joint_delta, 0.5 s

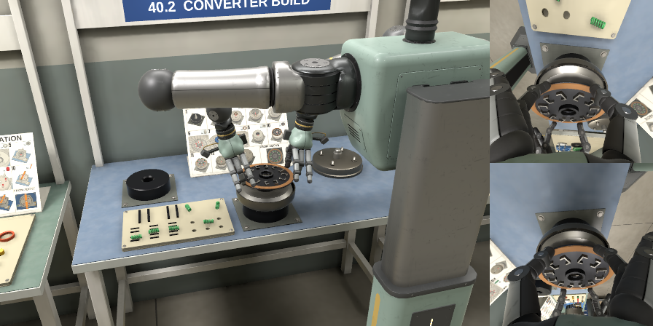R joints 92 -5 -107 95 -59 -2 10, 396 172 140, -1 24 -97, -100 -1 1, 62, tips 0 -37 147, 23 103 129, 0 43 147, -23 103 128. L joints 93 79 -109 119 -68 4 -51, 392 349 144, -2 -24 -97, 100 0 -2, 63, tips 0 39 146, 23 -101 131, 0 -41 147, -23 -104 128. Torso joints 846. Base. Camera -803 591 827, 86 -19 -47, -22 -97 -2

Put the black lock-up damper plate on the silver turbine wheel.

R487492499485523486500485t500509499i500502498m500483498 L520485453495543505496485t500489498i500496496m500516498r500500500 T498 B500500500
